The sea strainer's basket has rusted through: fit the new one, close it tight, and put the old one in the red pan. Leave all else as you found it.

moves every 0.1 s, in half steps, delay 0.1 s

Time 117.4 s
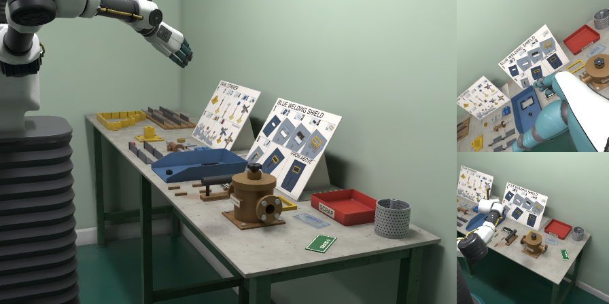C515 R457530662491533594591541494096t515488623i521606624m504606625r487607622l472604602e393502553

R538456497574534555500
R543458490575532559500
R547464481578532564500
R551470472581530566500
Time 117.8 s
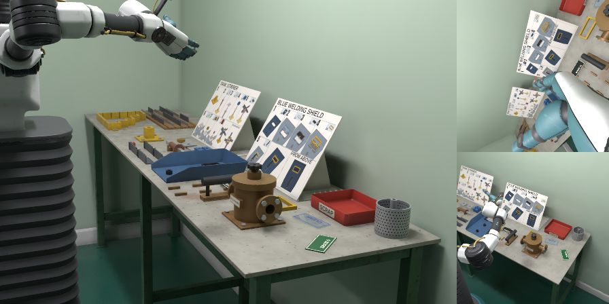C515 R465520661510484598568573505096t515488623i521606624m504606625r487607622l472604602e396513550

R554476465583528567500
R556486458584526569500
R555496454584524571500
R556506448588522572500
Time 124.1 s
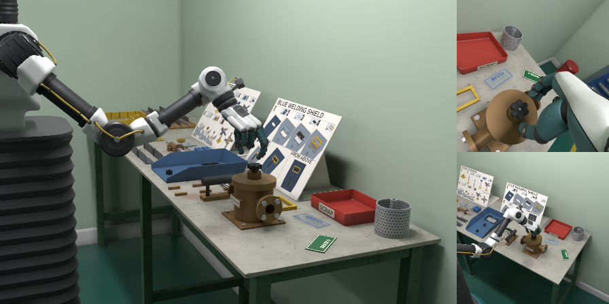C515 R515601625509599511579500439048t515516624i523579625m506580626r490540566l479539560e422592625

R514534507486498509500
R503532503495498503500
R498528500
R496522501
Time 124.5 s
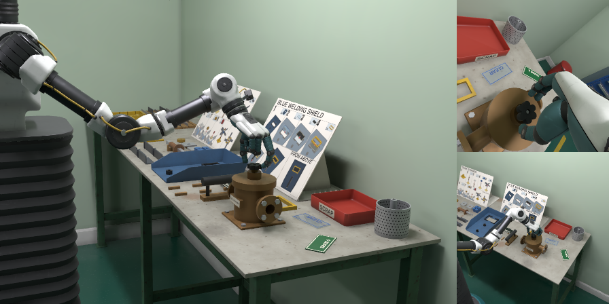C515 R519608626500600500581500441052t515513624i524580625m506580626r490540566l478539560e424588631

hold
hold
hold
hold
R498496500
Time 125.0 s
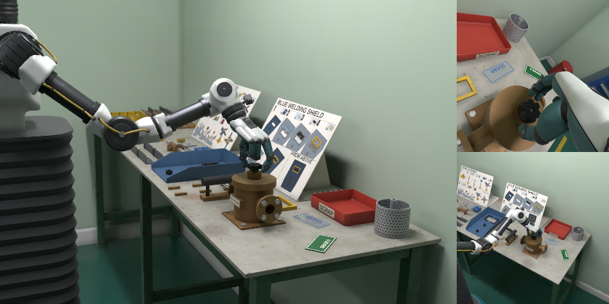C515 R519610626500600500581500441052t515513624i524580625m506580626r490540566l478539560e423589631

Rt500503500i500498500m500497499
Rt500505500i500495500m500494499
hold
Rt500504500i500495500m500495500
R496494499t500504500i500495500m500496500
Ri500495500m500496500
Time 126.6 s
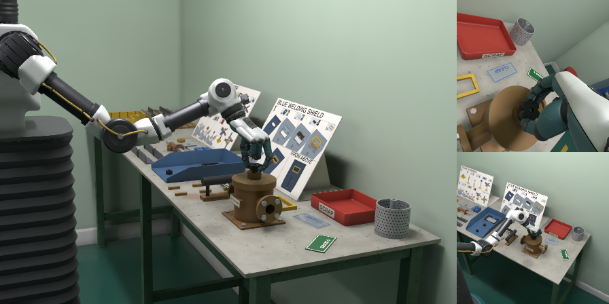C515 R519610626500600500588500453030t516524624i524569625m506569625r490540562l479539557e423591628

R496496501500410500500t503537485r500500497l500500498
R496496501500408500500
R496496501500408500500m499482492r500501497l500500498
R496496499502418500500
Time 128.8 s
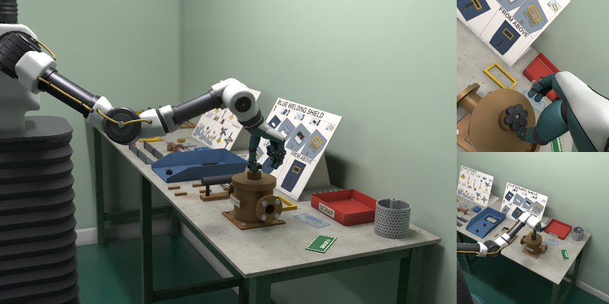C515 R526610625500600501583500555054t516509624i524579626m506578625r490540563l478539557e431579612

R498494556t501508500
R472496549t505507500
R452496534t508504500
R442498505t508499500
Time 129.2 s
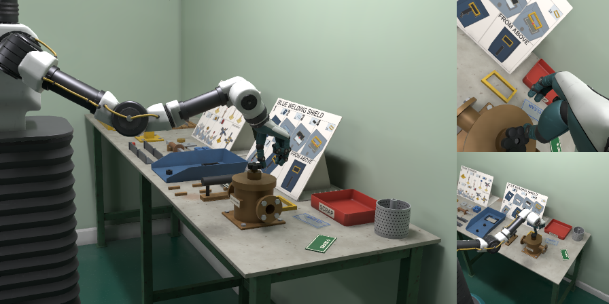C515 R530610632500600500583500556046t508518624i524579626m506578625r490540566l479539559e432578619

R448500477t507494501
R467502454t504491501
R492502446t500489501
R520500452498500500500t494488501
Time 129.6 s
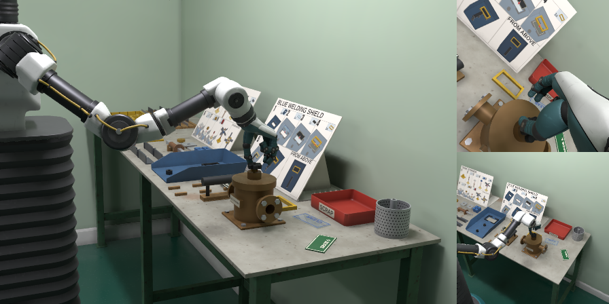C515 R521609632501600501583499555040t523524623i524579626m506578625r490540566l479539560e426586613

R539498466t493492501
R549498497t492499500
R543496525t491504500
R521494548t492507500
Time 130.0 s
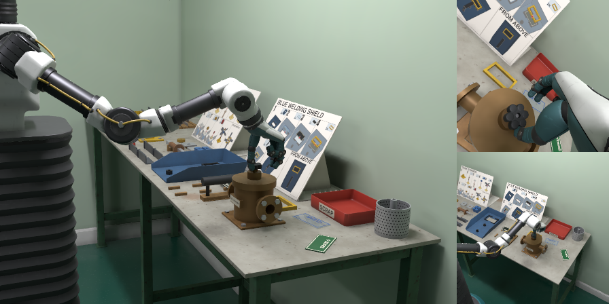C515 R527610625500600500583500555057t519506624i524579626m506578625r490540566l479539560e431579612

R498494556t496510500
R470496550t502510500
R452496532t508508501
R442498505t511502501
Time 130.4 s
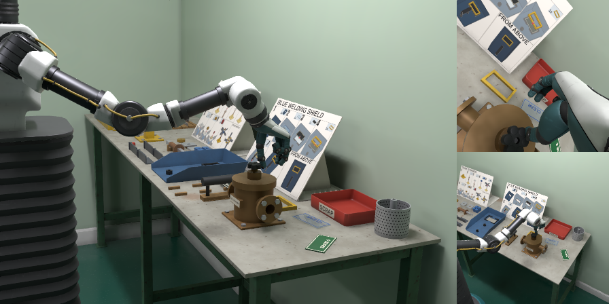C515 R530609633501600500583500556046t505517623i524579626m506578625r490540566l479539560e432578619

R446500478t511494502
R465502455t508488502
R489504445t502485502
R519502450t496485501
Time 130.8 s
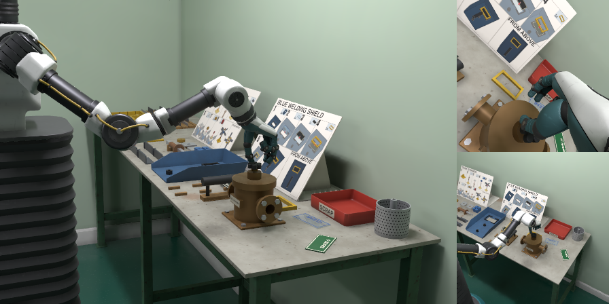C515 R521609633501600500583499556037t522526624i524579626m506578625r490540566l479539560e427586613

R539502464t493488500
R550498495t492496500
R543496525t491503500
R521494548t490507500
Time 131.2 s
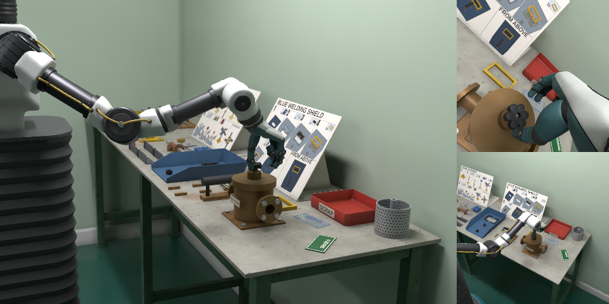C515 R527609625500600500583500555059t521505624i524579626m506578625r490540566l479539560e431579612

R497494556t494511500
R470494550t501512500
R452496534t509510500
R442500507t512503501
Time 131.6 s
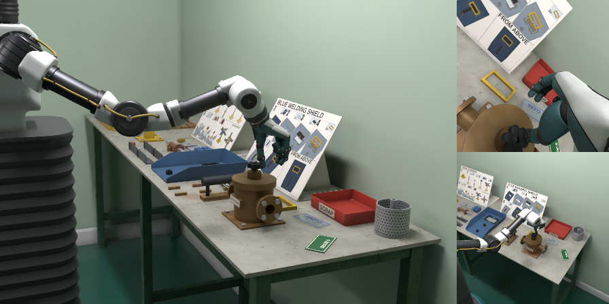C515 R530609633501600500583500556048t503516623i524579626m506578625r490540566l479539560e432578619

R444502480t511495501
R463502455t509489502
R489502443t503485502
R519502447t497483502
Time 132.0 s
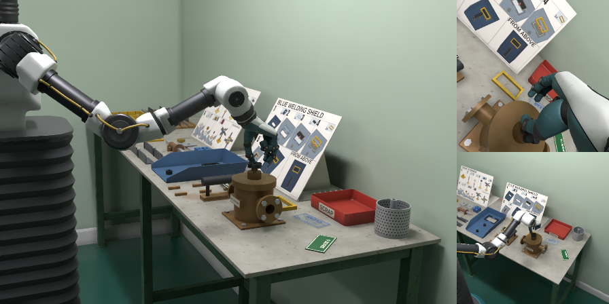C515 R522608634501600500583499556035t518528622i524579626m506578625r490540566l479539560e427586613

R540502460t490485502
R550500493t488494501
R543498525t491502500
R521496548t492506500
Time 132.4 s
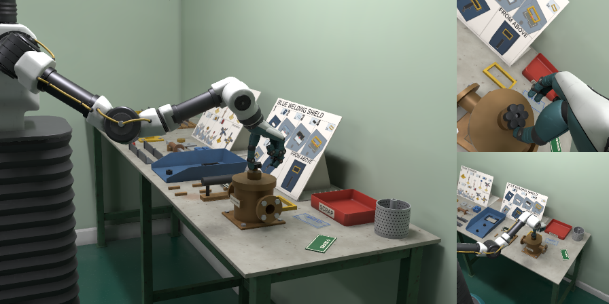C515 R527609625500600500583500555059t520505625i524579626m506578625r490540566l479539560e431579612

R497494556t496510500
R470494550t502511500
R450496534t509509501
R440500508t512503501
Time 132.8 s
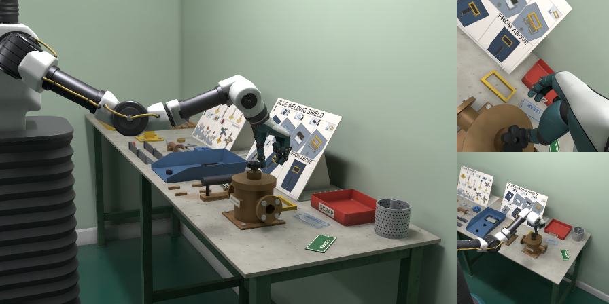C515 R530608633501600500583499556048t503516623i524579626m506578625r490540566l479539560e432578619

R444502478t512495501
R465502453t508489501
R491502443t503486501
R519502448t497487501
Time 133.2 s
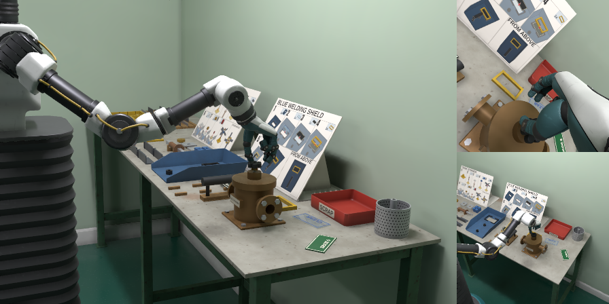C515 R521608633501600500583499556039t522524623i524579626m506578625r490540566l479539560e427586613

R539500466t494492501
R547498499t493499500
R539496528t494502500
R519496547t496505500
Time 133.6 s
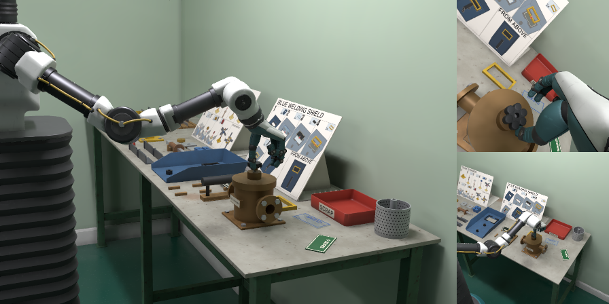C515 R527609625500600500583500555055t518508624i524579626m506578625r490540566l479539560e431579613

R496496552t499506500
R470498546t503505501
R451500528t505502501
R443502501t506497501
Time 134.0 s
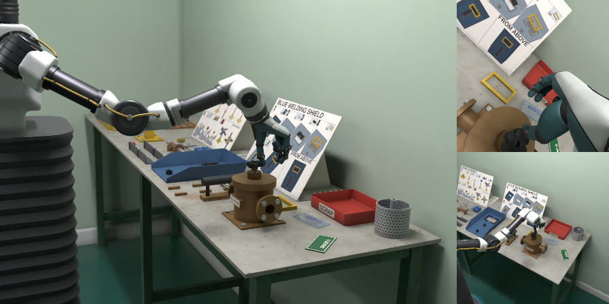C515 R529608634501600500583499556045t510518624i524579626m506578625r490540566l479539560e432577619

R447502473
R466500452t500494500
R486500450t497494500
R498498466t495496500
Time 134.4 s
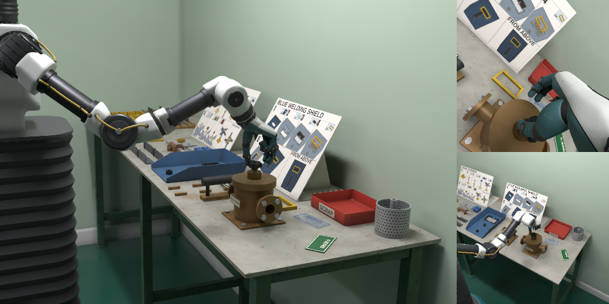C515 R521608633501600500583499556045t520518625i524579626m506578625r490540566l479539560e426586613

hold
Rt497501500
Rt499503500
hold
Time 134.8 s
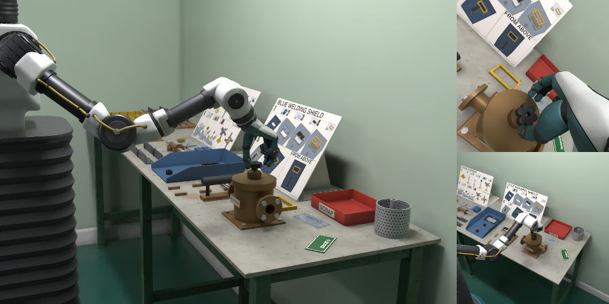C515 R521609627500600500583500555052t515512625i524579626m506578625r490540566l479539560e426585610

Rt500504499
R496496501
R494494501t501504499
hold
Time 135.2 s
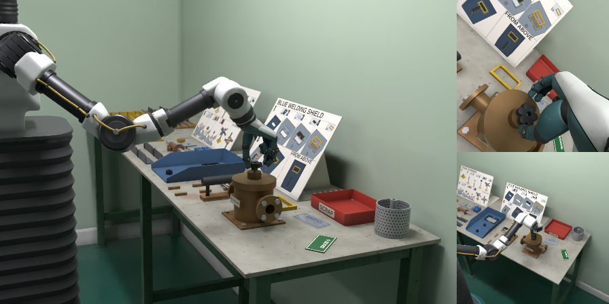C515 R521609627500600500583500555050t514514624i524579626m506578625r490540566l479539560e426585610

hold
hold
hold
R494496499t500501501i500495500m500495500
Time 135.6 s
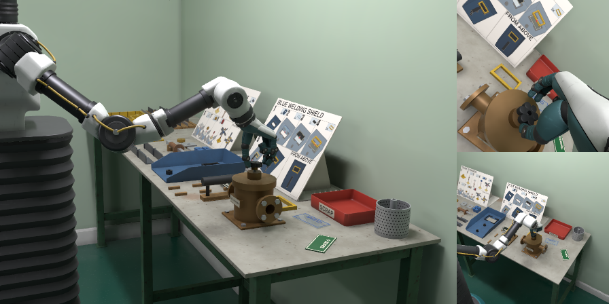C515 R520608627500600500583500555048t515515624i524579626m506578625r490540566l479539560e426586609

R489496496t500500501
R487498495i500495500m500495500
R487498495i500494500m500495500
R489498496i500494500m500495500
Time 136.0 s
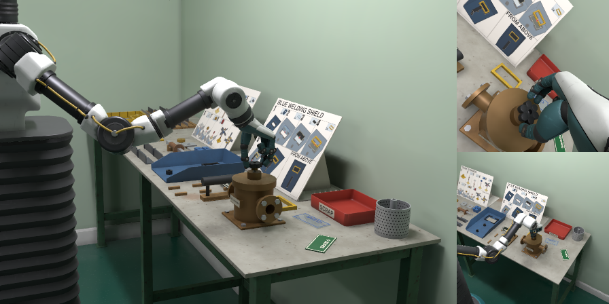C515 R519608627500600500583500555044t515515625i524574626m506573625r490540566l479539560e425587608

Ri500494500m500495500
Rt500506499i500497499m500498499
Rt501518497i499492498m500492497r500500498l500500498
R496494499t503531492i498486496m500486495r500500497l500500497
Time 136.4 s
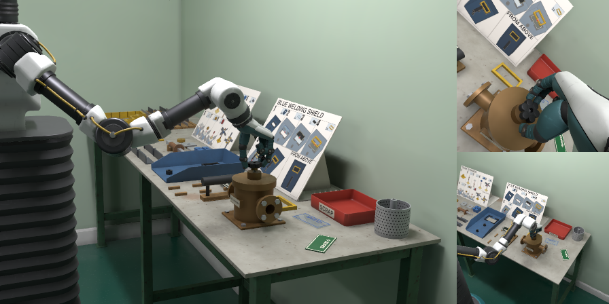C515 R518608626501600500583500555040t515516625i524570626m506571626r490540566l479539560e424587607

R496492499t504536487i498481494m500482492
R496488499t503532488i498480494m499482493r500500497l501500497
R496486499t503534487i497477493m499479492r500500497
Rl501501498
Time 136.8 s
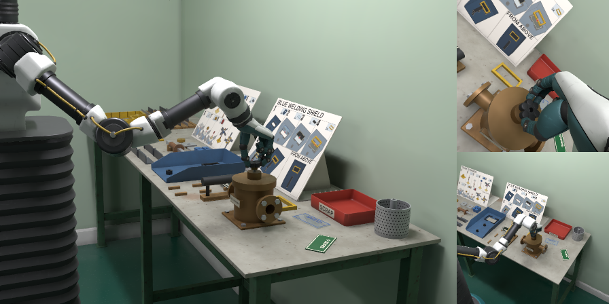C515 R518608626500600500583500555030t516525623i525570625m506570625r490540563l479539556e425587607

Rr500500497l500500498
Rl500500498
hold
Rr499501498l500501498
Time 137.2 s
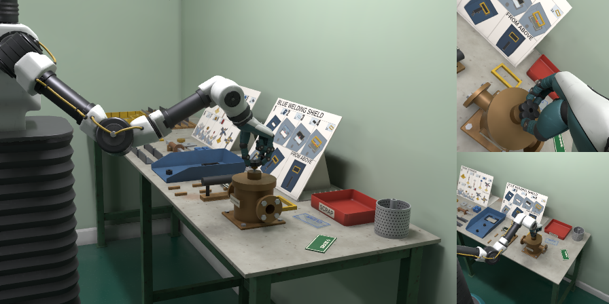C515 R519607626500600500583500555030t515524624i524569626m506569625r491540559l479539554e425587607

R494482499
R494462499
R477458507500496500500r500501499l500501499
R449476520500492500500
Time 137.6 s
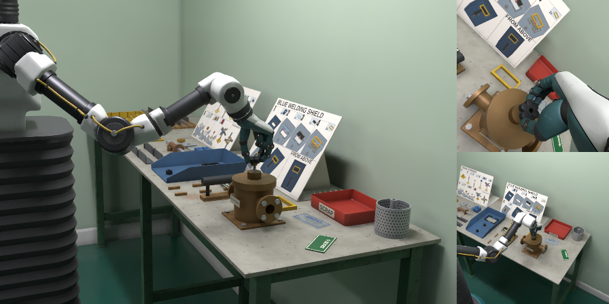C515 R518604626500600500583500556030t515524624i524568626m506568625r490541557l479540552e425586607

R425510530500486500500
R413534534500484500500r500501499l500501499
R410548537500482502500
R409554540500484502500
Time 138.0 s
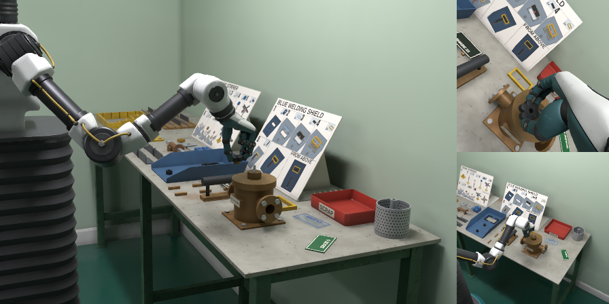C515 R506605630501600500579499562030t515524624i524568626m506568625r490542557l478541551e418593602

R412560539500484502500
R419568533500484500500
R433576528500486500500
R447582520500490500500
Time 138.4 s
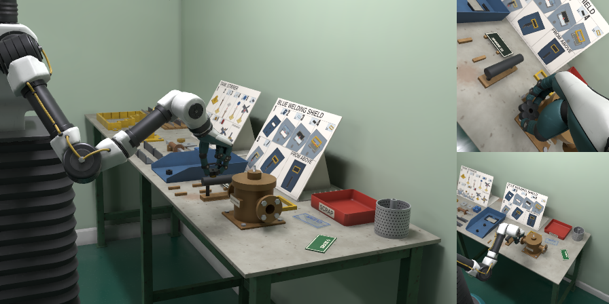C515 R488619638501600500570500571030t515524624i524568626m506568625r490542556l478542551e405603598

R464584514500494502500
R479584509
R489576505
R495560503
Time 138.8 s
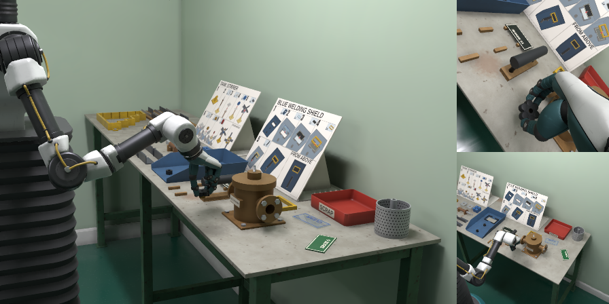C515 R482634640500600500568500573030t515524624i524568626m506568625r490542556l478542551e394609600

R496542501
R498528500
R498516502
R498506502
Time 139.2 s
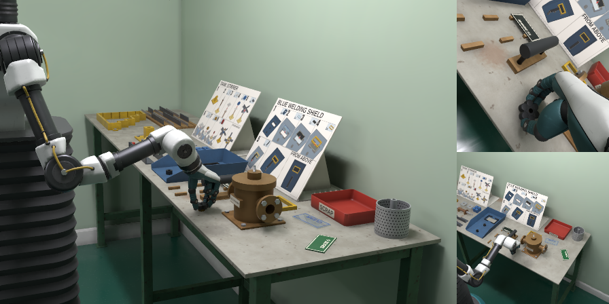C515 R481645640500600500568500573030t515524624i524568626m506568625r490542556l478542551e391611601

hold
Rt502536486i498480493m500482492r500501500
hold
Rt501528491i498484495m500486495
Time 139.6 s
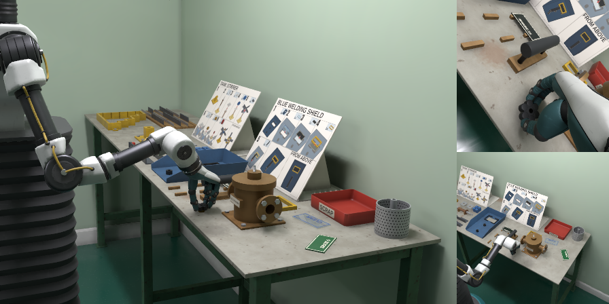C515 R481646641500600500568500573030t515524624i524568625m506568625r490543556l478542551e391612602

Rt501510498i498495499m499495499
Rt501499500i499501500m499501500r500499500
Rt501497500i499504500m499503500
R498496500t500496500i500505500m500505500
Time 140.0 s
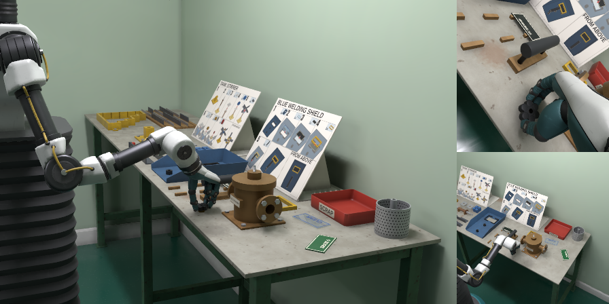C515 R481646641500600500568500573033t515521624i524569626m506569626r490542556l478542551e391612602

R498476500t500486500i500516500m500516500r500499502l500498504
R500450500t500488500i500513500m501513500r500498506l500499503
R502424500t500492500i500509500m501508500l501498506
R506408499500502498500t500499500i500501500l500499502
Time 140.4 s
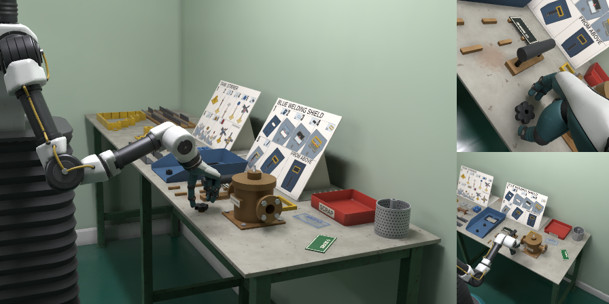C515 R481642640500600500568500573056t515511624i524582626m506582626r490541558l478540553e392611601

R517404494500504498500r500500502l501498503
R530406489500508500500r500500502l501499503
R553412480500514502500
R570420474500520500500r500500502
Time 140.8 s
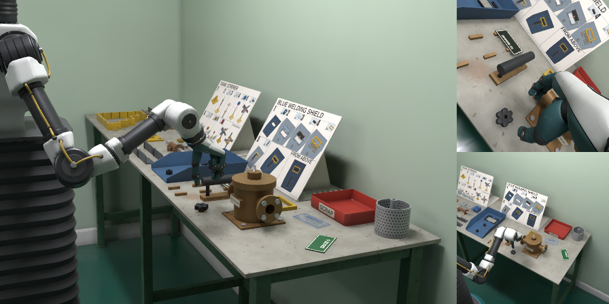C515 R485625639501600500570500572059t515510624i524583626m507583626r490540563l479539557e399607598

R583432467500524500500r500500502l500500501
R590442465500526500500
R596448462500526500500
R592456462500526498500
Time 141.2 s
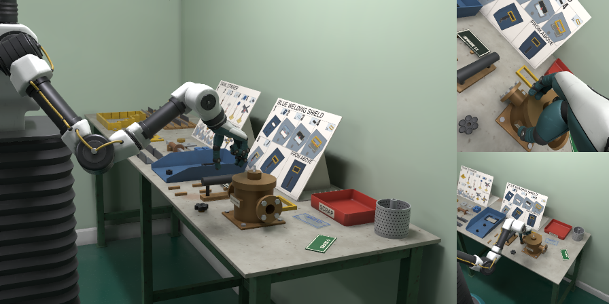C515 R500611633500600500580500560058t515510624i524583626m507583626r490540565l479538559e413598601

R577486468500522498500
R556518477498516498500
R528536489498510498500
R508534498
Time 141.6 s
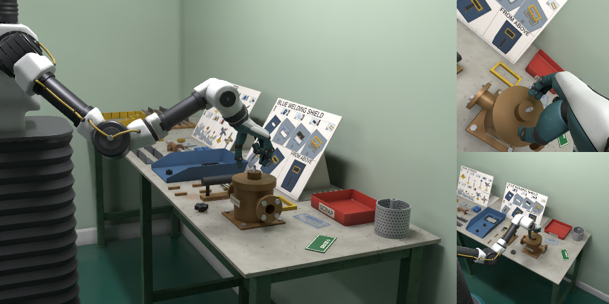C515 R517609626499600500588501547058t515510624i524583626m507583626r490540565l479538559e423589607

R498530500
R496522501
R496512501
hold
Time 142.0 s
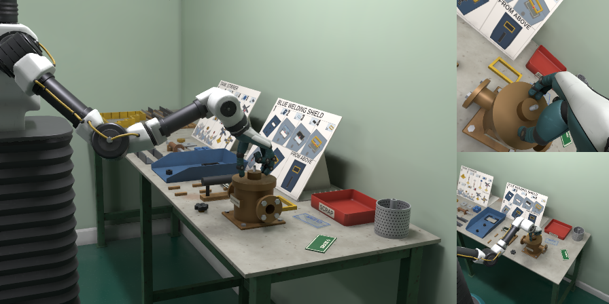C515 R518615626500600500589500546058t515510624i524583626m507583626r490540565l479538559e422591608

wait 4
R498496502
hold
hold
hold
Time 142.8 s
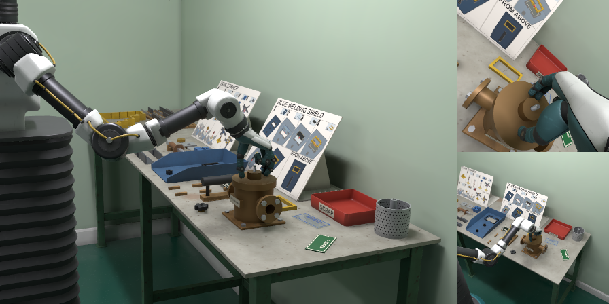C515 R518616626500600500589500546058t515510624i524583626m507583626r490540565l479538559e422591608

Rt500505500i500496500m500495500
hold
Rt500505500i500496500m500494500
Rt500504500i500494499m500494499
Rt500504500m500494499
